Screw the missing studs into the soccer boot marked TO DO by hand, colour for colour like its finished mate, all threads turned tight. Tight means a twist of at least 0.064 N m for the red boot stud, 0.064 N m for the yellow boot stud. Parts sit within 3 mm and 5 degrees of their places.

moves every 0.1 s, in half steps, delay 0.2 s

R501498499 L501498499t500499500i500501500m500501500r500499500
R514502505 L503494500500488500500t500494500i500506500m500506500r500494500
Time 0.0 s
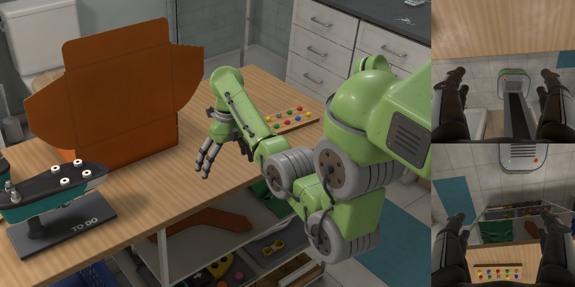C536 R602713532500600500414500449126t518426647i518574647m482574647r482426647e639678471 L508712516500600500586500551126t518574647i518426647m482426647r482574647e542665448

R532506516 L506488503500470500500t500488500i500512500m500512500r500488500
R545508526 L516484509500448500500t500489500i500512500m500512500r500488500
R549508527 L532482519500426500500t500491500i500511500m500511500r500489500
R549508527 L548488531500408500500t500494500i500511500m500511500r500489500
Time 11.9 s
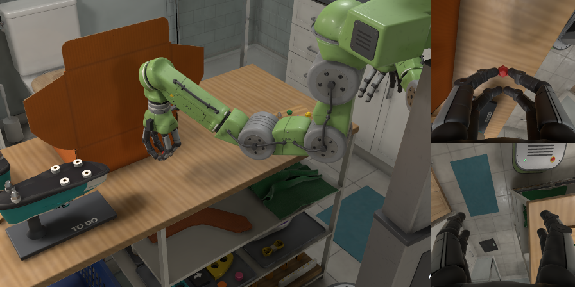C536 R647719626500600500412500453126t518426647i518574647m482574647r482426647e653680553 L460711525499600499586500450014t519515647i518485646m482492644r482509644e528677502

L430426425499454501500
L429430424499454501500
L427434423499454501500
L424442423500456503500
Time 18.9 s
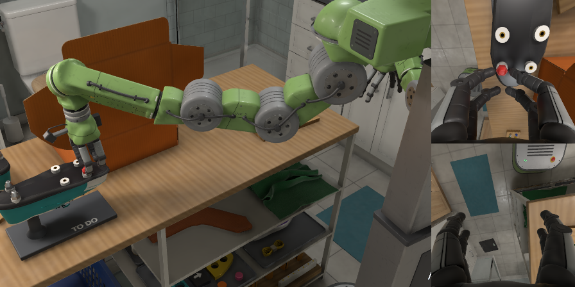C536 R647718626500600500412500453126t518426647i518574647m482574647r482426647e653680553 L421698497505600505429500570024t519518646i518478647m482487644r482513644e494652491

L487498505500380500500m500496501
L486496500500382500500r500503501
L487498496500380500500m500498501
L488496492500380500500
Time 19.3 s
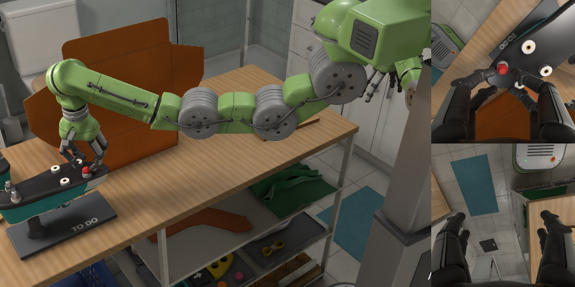C536 R647718626500600500412500453126t518426647i518574647m482574647r482426647e653680553 L418698498500600507400500493024t519519646i518480647m482481646r482519646e492657491

L491498489500380500500
L491498486500380500500
L494500486500380500500
L495496485500380500500
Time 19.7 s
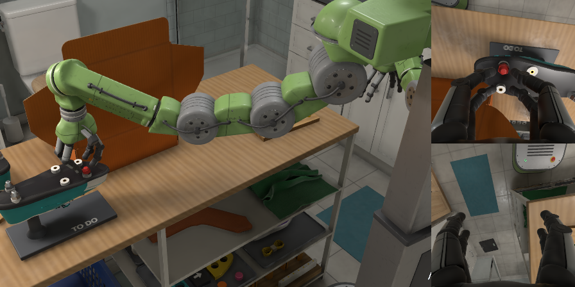C536 R647719626500600500412500453126t518426647i518574647m482574647r482426647e653680553 L415698496495600505441501420024t519519646i518480647m482480647r482520646e492660491

L501498484500380500500
L505498483500380500500
L508498483500382500500
L511496483500382500500
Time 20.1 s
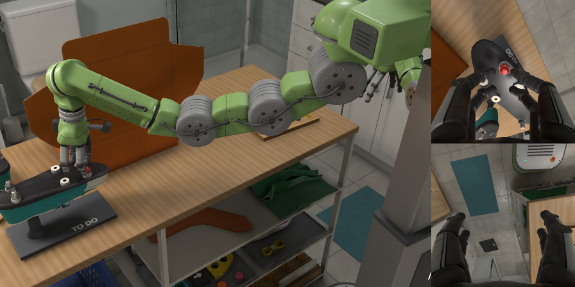C536 R647719626500600500412500453126t518426647i518574647m482574647r482426647e653680553 L414698493493600499522501402024t519519646i518480647m482480647r482520646e491662491

L514496485500380500500
L518498490501380499500
L518498492501380499500
L521500495499382499500
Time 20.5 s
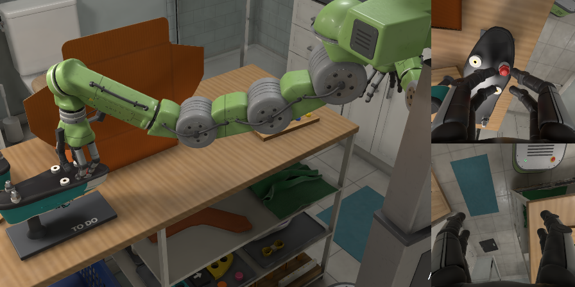C536 R647719626500600500412500453126t518426647i518574647m482574647r482426647e653680553 L416698490496600495588501453024t519519646i518480647m482480647r482520646e491662491

L520500499499382499500
L520504502500390500500t500498500i500503500m500503500r500498500
L513506501500428500500t500496500i500505500m500505500r500496500
L508508500i500505500m500505500
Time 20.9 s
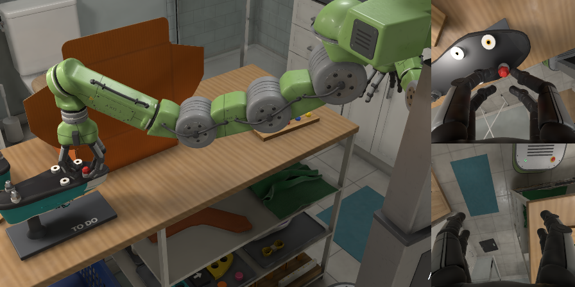C536 R647719626500600500412500453126t518426647i518574647m482574647r482426647e653680553 L420699489502600494594500533023t519519646i518480647m482480647r482519646e491662491

L504502498500496500500t500496500i500505500m500505500r500496500
Lt500499500i500502499m500502499r500498500
Lt500496499i500507497m500506497r500494498
Lt500493497i500512495m500510495r500490496
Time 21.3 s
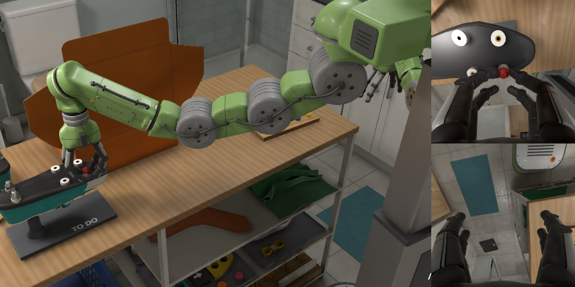C536 R647719626500600500412500453126t518426647i518574647m482574647r482426647e653680553 L420700489503600494589500545016t519516647i518484647m482486647r482515646e491663491

L503498500500508500500t500492496i500513495m500511495r500490495
L497498497500548500500t500491496i500513495m500509497r500491496
L490498496501592501500t500491497m500505499r500495498
L487498499501616501500
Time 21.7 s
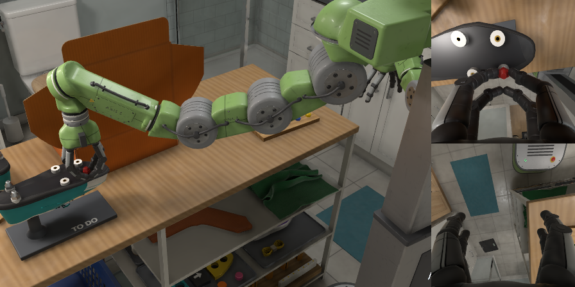C536 R647719626500600500412500453126t518426647i518574647m482574647r482426647e653680553 L420700489503600494594500533014t519515646i518486646m482494642r482507643e491663491

L486496500500622500500
L487498505499622501500
L487498507500622503500
L490498510501620501500
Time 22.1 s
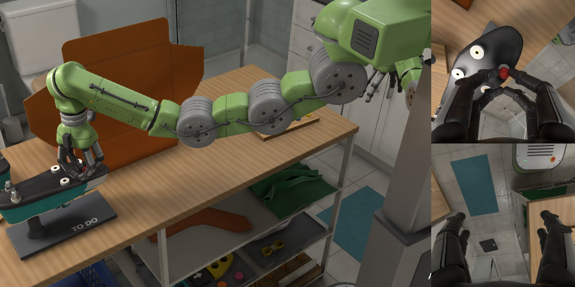C536 R647719626500600500412500453126t518426647i518574647m482574647r482426647e653680553 L417700490497600494587500450014t519516646i518486646m482495643r482507643e491662491

L493498513501620501500
L495498514501622501500
L498498517501622501500
L502498516500622503500
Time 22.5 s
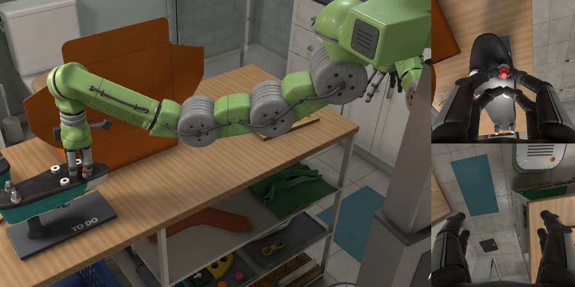C536 R647719626500600500412500453126t518426647i518574647m482574647r482426647e653680553 L415700493494600499518501402013t519516646i518486646m482495643r482507643e492661491

L506498517500622503500
L509498517500622500500
L512498514500622500500
L514498511501622501500
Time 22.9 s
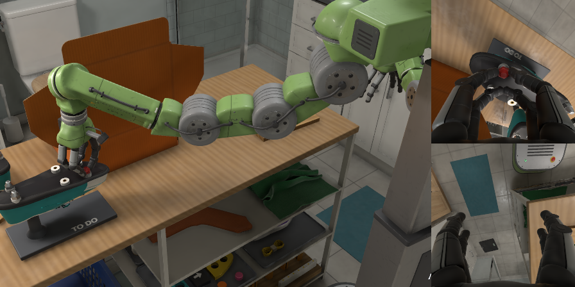C536 R647719626500600500412500453126t518426647i518574647m482574647r482426647e653680553 L416700496495600504436500423013t519515646i518486646m482495643r482507643e492660491

L516498509501620501500
L519496507500620500500
L520498502500622500500
L520498499501622501500
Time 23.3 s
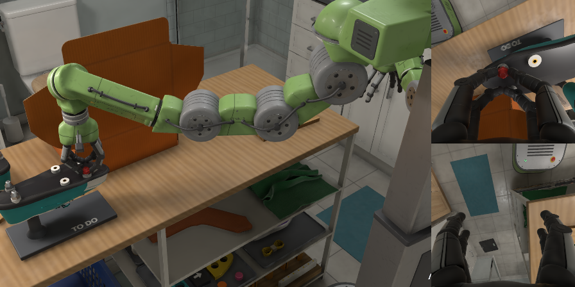C536 R647718626500600500412500453126t518426647i518574647m482574647r482426647e653680553 L419700497500600507400500499013t519514646i518484646m482495643r482507643e493656491

L518496495503622500500
L517496491500622500500
L515498490500622500500
L512498487500622500500
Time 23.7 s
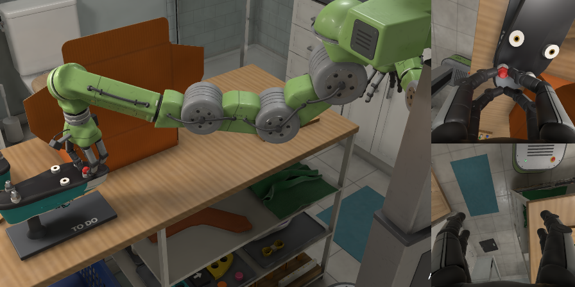C536 R647718626500600500412500453126t518426647i518574647m482574647r482426647e653680553 L422700496505600505435500576013t519514646i518484646m482495643r482507643e495651490

L510496487500614500500t499495498i501511497m500503499r500497499e500488500
L505496491500574500500t500498499i500504499m500501499r500499499e499500501
L506494497t500501500i500499500m500499500r500501500e497502500
L504490501500494500500i500499500r500501500
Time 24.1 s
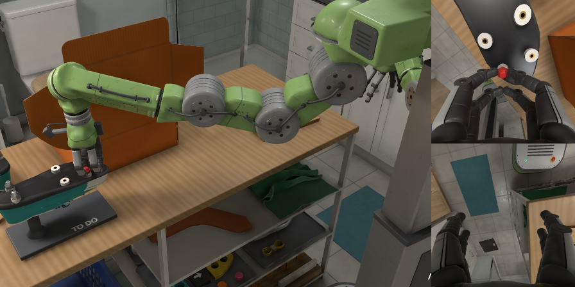C536 R647719626500600500412500453126t518426647i518574647m482574647r482426647e653680553 L423700493507600500503500600014t519514646i518484647m482494643r482508643e495648491

L504488504500472500500t500502500i500499499m500498500r500502500
L502488510500436500500t500503500i500498499m500497500r500503500
L499490513500402500500t500503500i500497499m500496500r500503500
L496494513500382500500m500496500r500504500
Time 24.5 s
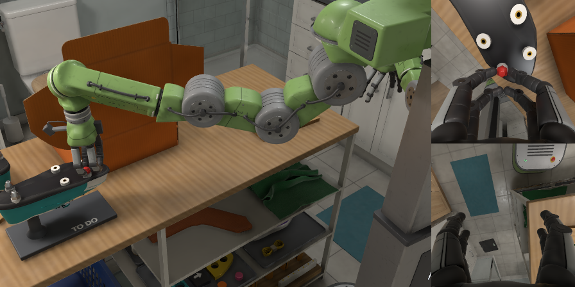C536 R647719626500600500412500453126t518426647i518574647m482574647r482426647e653680553 L423698494507600501483500599019t519516646i518482646m482493643r482510643e495648491

L495498511500380500500t500502500i500499500m500492502r500506502
L490500510501380499500m500492503r500506503
L487498507500380500500m500492503r500506503
L486496503500380500500
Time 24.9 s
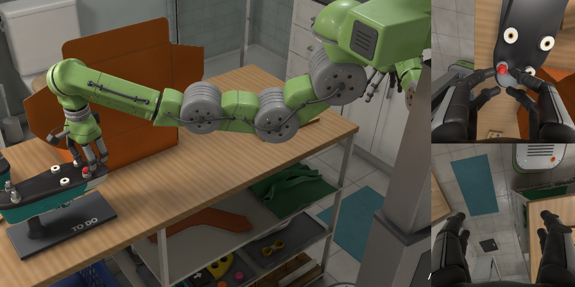C536 R647719626500600500412500453126t518426647i518574647m482574647r482426647e653680553 L421698497504600506415500553024t519519646i518479646m482485645r482515645e493654491

L489498500500380500500t499501501
L487498496500380500500r500502500
L487498493500380500500m500499500
L490498490500378500500
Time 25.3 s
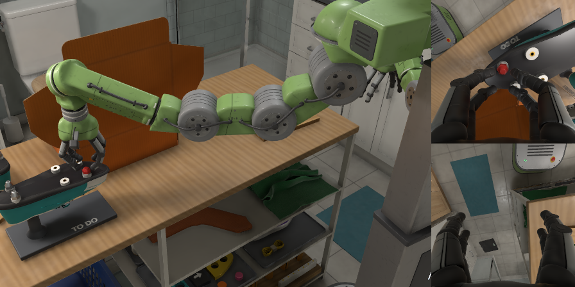C536 R647719626500600500412500453126t518426647i518574647m482574647r482426647e653680553 L417698498498600507404500470025t518520647i518480646m482481646r482519647e492659491

L493498487500380500500
L494496486500380500500
L497496483500380500500
L501498482500380500500
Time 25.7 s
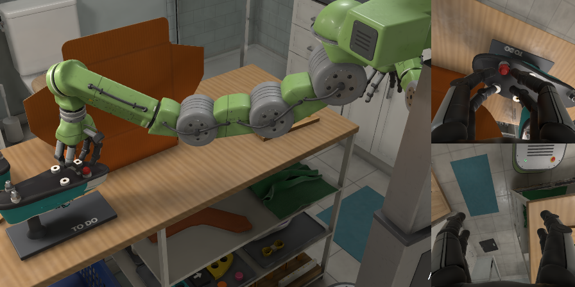C536 R647719626500600500412500453126t518426647i518574647m482574647r482426647e653680553 L415698495494600503460501408025t518520647i518480646m482480646r482520646e491661491

L504498482500380500500
L508498483499380499500
L512498484499380499500
L515496487500380500500
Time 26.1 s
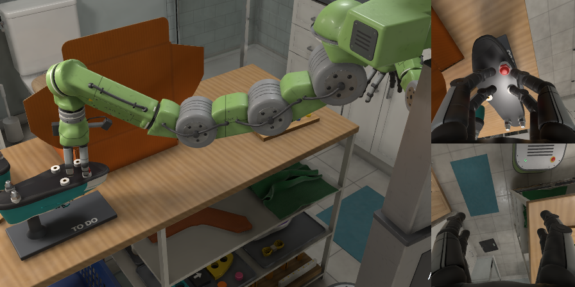C536 R647719626500600500412500453126t518426647i518574647m482574647r482426647e653680553 L415698491494600497544500410025t518520647i518480646m482480646r482520646e491662491

L518496490500380500500
L520498491500380500500
L521498495500380500500
L520502499500380500500
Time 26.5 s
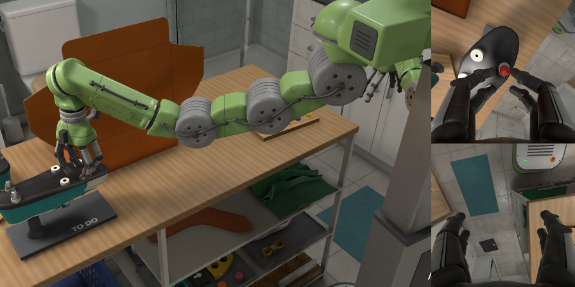C536 R647719626500600500412500453126t518426647i518574647m482574647r482426647e653680553 L417698489498600494597500475025t518520647i518480646m482480646r482520646e491663491

L518506504499388499500t500496499i500501500m500502500r500498500
L514508502499428499500t500494499i500504500m500504500r500495500
L508506500t500494500i500504501m500504500
L504502498501496501500m500504500r500495500
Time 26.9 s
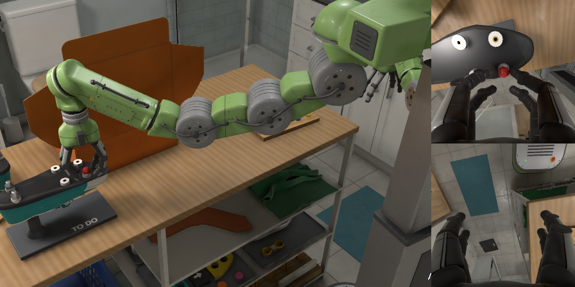C536 R647719626500600500412500453126t518426647i518574647m482574647r482426647e653680553 L421699490503600494589500546021t518517646i518480646m482482646r482519646e491662491

Lt500501500i500504500m500504500r500496500
Lt500498499i500503499m500502499r500498499
Lt500494497i500507497m500506497r500494497
L501498499500508500500t500490496i500512495m500510495r500490495
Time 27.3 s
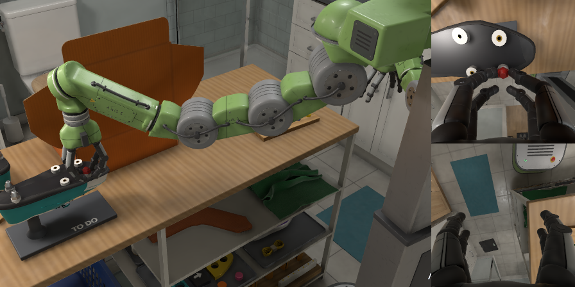C536 R647719626500600500412500453126t518426647i518574647m482574647r482426647e653680553 L421700490503600494588500548016t518516647i518484647m482486646r482514646e492663491

L497498497500548500500t500490496m500510496r500490496
L490496496500594500500
L486496498500618500500
L486498500500622500500
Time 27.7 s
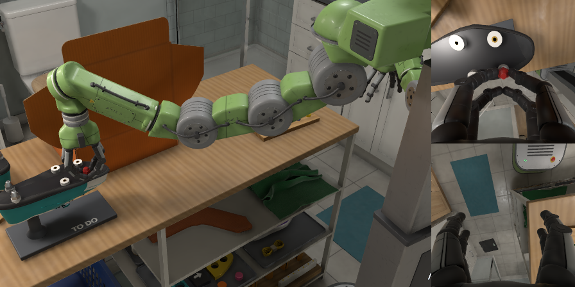C536 R647719626500600500412500453126t518426647i518574647m482574647r482426647e653680553 L419700489502600494599500517014t518515646i518485646m482493643r482506643e491663491

L486498503501622501500
L487498507501622501500
L489496512500622503500
L490496513500622503500
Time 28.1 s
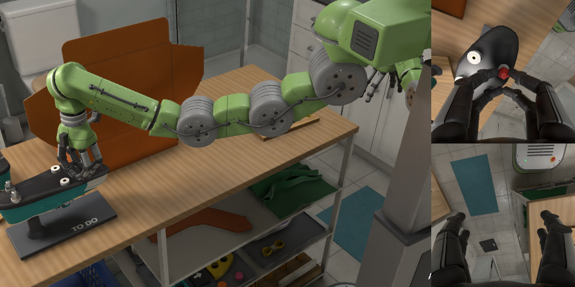C536 R647719626500600500412500453126t518426647i518574647m482574647r482426647e653680553 L416700490496600495576500435014t518515646i518485646m482493643r482506643e492662491

L495498514501622501500
L498498517500622500500
L502498518500622500500
L505496518501622501500
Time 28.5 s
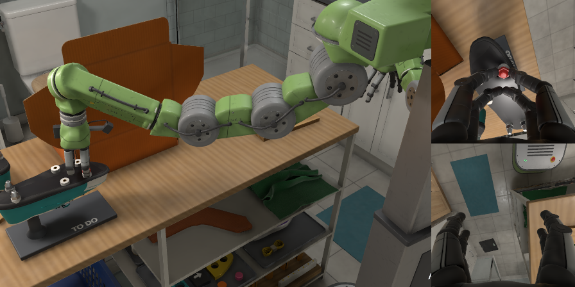C536 R647719626500600500412500453126t518426647i518574647m482574647r482426647e653680553 L415700493493600500498500400014t518515646i518485646m482493643r482506643e492661491

L509496517501622501500
L512496514501622501500
L516496512500622500500
L519496509500622500500
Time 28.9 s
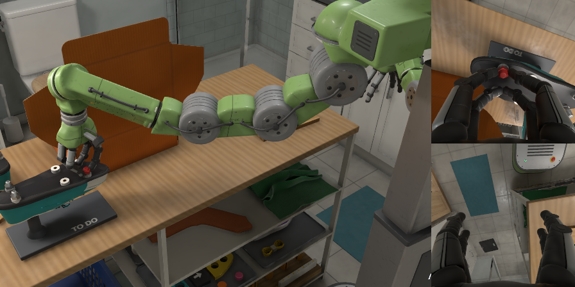C536 R647718626500600500412500453126t518426647i518574647m482574647r482426647e653680553 L416700496496600505422500437014t519514646i518485646m482493643r482506643e493659491

L519498507501624499500
L520496502503624500500
L521496498503624500500
L521496495500622500500i501513495
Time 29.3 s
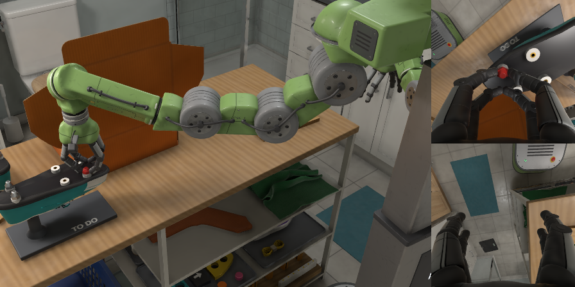C536 R647718626500600500412500453126t518426647i518574647m482574647r482426647e653680553 L419700497501600507402500519014t518513646i518484646m482493643r482506643e494654490

L517496491500622500500
L517496488500622500500
L512496484500622500500e500486500
L509496484500616500500t500494498i501510497m500502499r500497499e500496500
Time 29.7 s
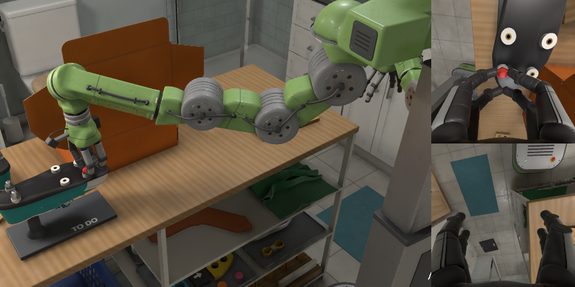C536 R647719626500600500412500453126t518426647i518574647m482574647r482426647e653680553 L422700495506600503452500588014t518513646i518484646m482493643r482506643e495648491

L507496490500574500500t500498499i500503499m500501500r500499500
L504494496t500501500i500499500m500499500r500501500
L504490501500494500500t500501500i500499500m500499500r500501500
L504486504500472500500t500502500i500498500m500498500r500502500
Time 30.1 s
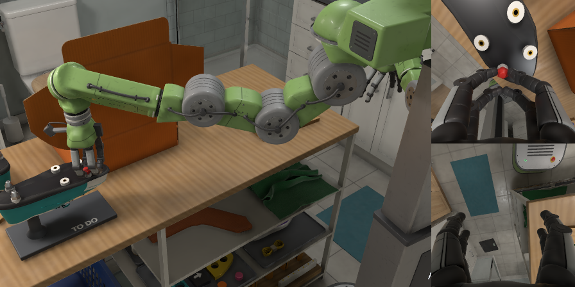C536 R647718626500600500412500453126t518426647i518574647m482574647r482426647e653680553 L423700493507600500505500600016t518514646i518483646m482493643r482507643e495647491

L502488507500436500500t500502500i500498500m500497500r500503500
L499492513500402500500t500503500i500497500m500496501r500504501
L496496513500386500500t500503500i500499500m500493502r500508502
L493498513500382500500m500492502r500508502
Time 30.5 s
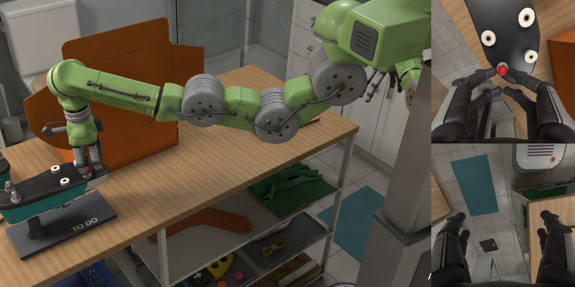C536 R647719626500600500412500453126t518426647i518574647m482574647r482426647e653680553 L423698495507600503464500593020t518517646i518480647m482490643r482510643e494649491

L490498510500380500500t500502500m500493502r500508502
L490496507500382500500m500495502
L489496503500380500500
L486498500500382500500m500498501r500502501
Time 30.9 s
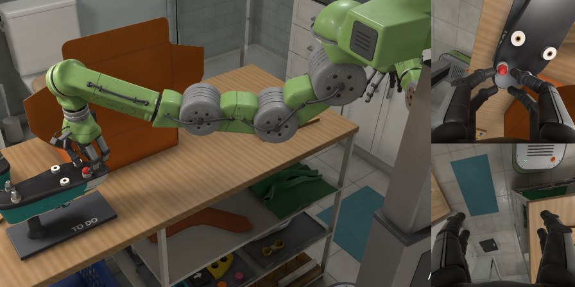C536 R647719626500600500412500453126t518426647i518574647m482574647r482426647e653680553 L420698497503600507406500534024t518519646i518480647m482482646r482518646e493655491

L486498498500382500500
L487498493500380500500
L490498490500380500500
L491496486499382501500
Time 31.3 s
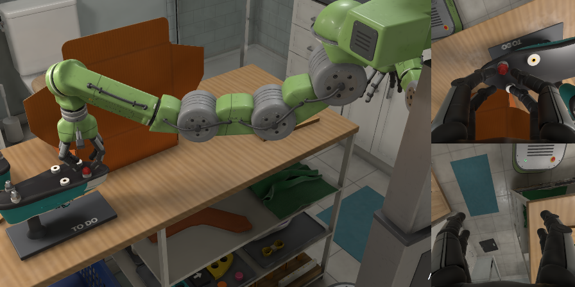C536 R647719626500600500412500453126t518426647i518574647m482574647r482426647e653680553 L416698497497600507412501452024t518520646i518480647m482480647r482520647e492659491

L495498485499382501500
L497498483500380500500
L500498483500380500500
L504496482500382500500
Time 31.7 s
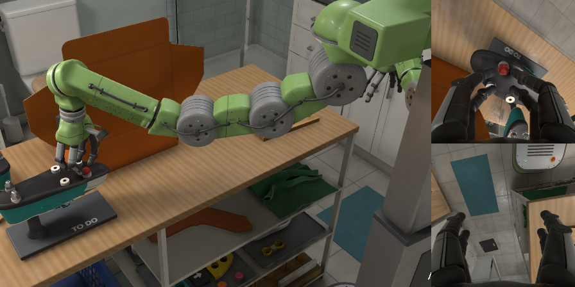C536 R647719626500600500412500453126t518426647i518574647m482574647r482426647e653680553 L414698494493600502479500402024t518520646i518480647m482480647r482520647e491662491

L508498483500382500500
L512498484500382500500
L515498487500382500500
L517496491500380500500
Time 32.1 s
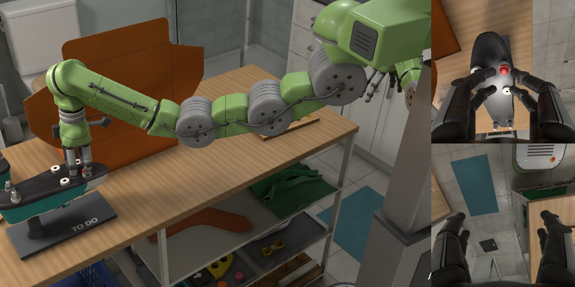C536 R647719626500600500412500453126t518426647i518574647m482574647r482426647e653680553 L415698491494600496560500420024t518520646i518480647m482480647r482520647e491662491

L518496492499380499500
L518496495500380500500
L521504498500382500500
L518506501500390500500t500498500i500503500m500503500r500497500
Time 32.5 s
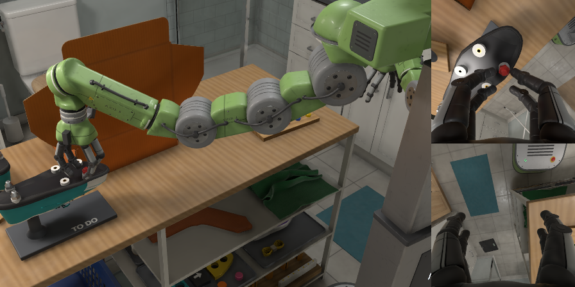C536 R647719626500600500412500453126t518426647i518574647m482574647r482426647e653680553 L418698489499600493600500493024t518520646i518480647m482480647r482520647e491663491

L514508502500430500500t500496500i500505500m500505500r500495500
L508506500500472500500m500505500r500495500
Lt500496500i500505500m500505500r500495500
L504500498t500499500i500502499m500502499r500498499
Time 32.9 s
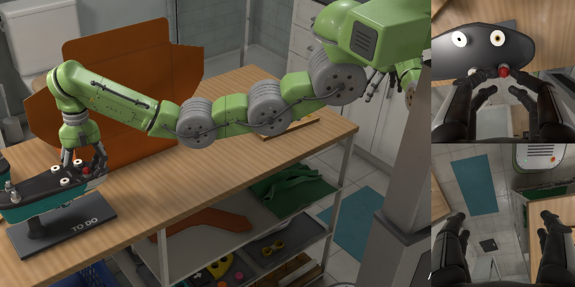C536 R647719626500600500412500453126t518426647i518574647m482574647r482426647e653680553 L420700489503600494590500544017t518517646i518484647m482484647r482516647e491663491

Lt500496499i500506498m500506498r500494498
Lt500493497i500511495m500510495r500490495
Lt500492497i500513495m500511496r500489496
Lt500491497i500514495m500509497r500491497
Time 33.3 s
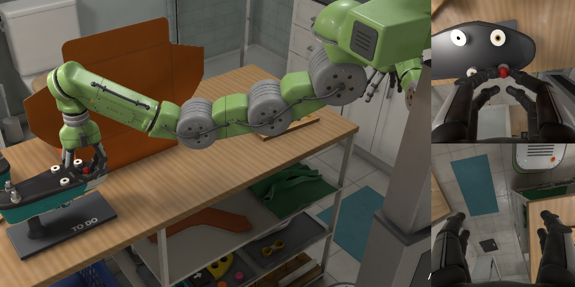C536 R647719626500600500412500453126t518426647i518574647m482574647r482426647e653680553 L420700489503600494590500544015t518515646i518485646m482490645r482510645e491663491

L500498497500526500500t500491497m500506498r500494498
L494498497500572500500
L489498497500606500500
L486498500500620500500
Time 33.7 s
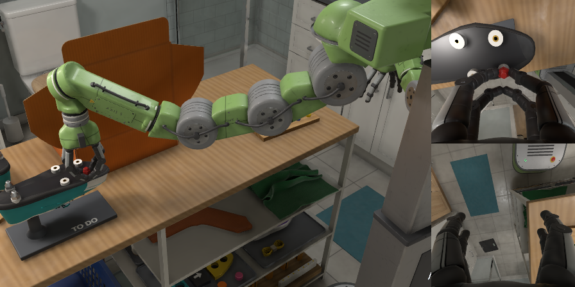C536 R647719626500600500412500453126t518426647i518574647m482574647r482426647e653680553 L420700489502600493597500523014t518515646i518486646m482494644r482506644e491663491

L486498503501622501500
L489498506501620501500
L489498509501620501500
L492498512500620500500
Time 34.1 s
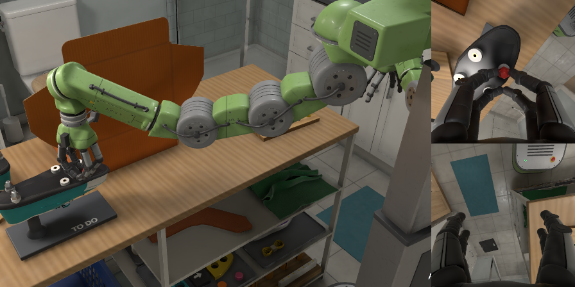C536 R647719626500600500412500453126t518426647i518574647m482574647r482426647e653680553 L416700490496600495581500441013t518515646i518486646m482494644r482506644e492663491

L495498514500622500500
L498498517501622501500
L502498516501622501500
L505498515501620501500
